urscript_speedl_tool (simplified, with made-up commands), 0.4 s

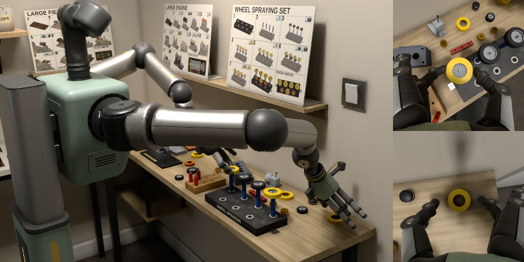R 393 677 1256, 45 87 21, 45 -2 -89, 77, tips 0 -48 145, 23 101 131, 0 46 147, -23 100 131. L 86 604 1452, 59 81 -3, -6 1 -100, 50, tips 0 37 145, 23 -92 138, 0 -31 147, -23 -91 139. Base. Camera 718, -2 31 95, 100 5 0

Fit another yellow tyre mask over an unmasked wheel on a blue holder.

right: speedl(in_tool([-0.023, 0.001, 0.043, 0.00, 0.00, 0.00]), a=5)
right: rq_move(158)
right: set_thumb([0.000, 0.029, 0.000])
right: set_index([0.000, 0.000, 0.000])
right: set_middle([0.000, -0.036, 0.000])
right: set_ring([0.000, 0.000, 0.000])
left: speedl(in_tool([0.000, 0.000, 0.000, 0.00, 0.00, 0.00]), a=5)
left: rq_move(184)
left: set_thumb([0.000, 0.000, 0.000])
left: set_index([0.000, 0.000, 0.000])
left: set_middle([0.000, 0.000, 0.000])
left: set_ring([0.000, 0.000, 0.000])
set_base([0.000, 0.000, 0.000])
